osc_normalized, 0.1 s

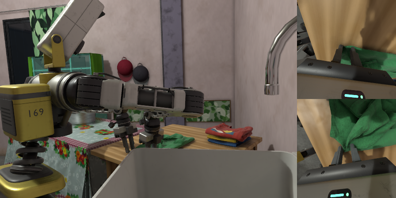R 406 -87 15, 7 19 -98, 100 0 7, 25. L 407 54 15, 5 -20 -98, 100 -1 6, 25. Base. Camera -337 -827 400, 71 70 -12, 70 -71 -5

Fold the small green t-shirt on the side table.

[0.005, -0.002, 0.000, 0.000, 0.000, 0.000, 0.64, 0.008, -0.001, -0.006, 0.000, 0.000, 0.000, 0.64, 0.000, 0.000, 0.000]
